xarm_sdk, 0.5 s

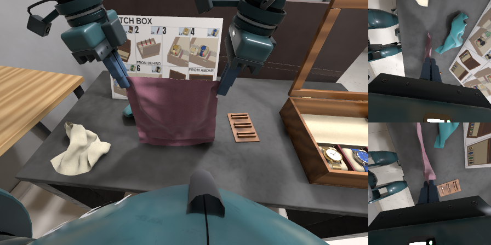R 393 -48 224, 0 20 -98, 100 0 0, 2. L 393 172 227, 0 -21 -98, 100 -3 1, 2. Base. Head 6 49. Camera 107 8 429, 66 7 -75, 10 -100 0
right.set_servo_cartesian([393.3, -48.2, 224.3, 179.7, -11.6, 90.3])
right.set_gripper_position(13)
left.set_servo_cartesian([392.9, 171.6, 227.3, 179.5, 12.0, 88.1])
left.set_gripper_position(13)
base.move(0.0, 0.0, 0.0)
head.move(5.7, 48.8)

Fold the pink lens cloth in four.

right.set_servo_cartesian([404.2, -48.6, 252.2, 179.7, -11.6, 90.3])
right.set_gripper_position(0)
left.set_servo_cartesian([403.5, 171.2, 254.7, 179.6, 12.0, 88.2])
left.set_gripper_position(0)
base.move(0.0, -0.1, 0.0)
head.move(5.8, 48.8)
